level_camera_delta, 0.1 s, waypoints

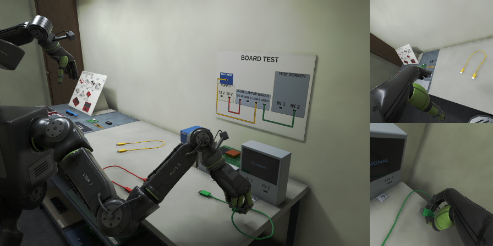R 149 463 646, 9 99 9, 79 -1 -61, 15, tips 14 31 124, 25 59 125, 6 62 125, -10 40 61, -20 38 55. L -481 162 1087, 0 100 0, -14 0 -99, 96, tips 15 12 123, 21 -106 124, 4 -106 125, -13 -107 122, -28 -104 102. Base. Camera 521, 0 31 95, 100 0 0

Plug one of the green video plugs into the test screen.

R516512508499519500486t505535484i495482492m499485493r500500500l501500500 L500500500500500500500 B500500500
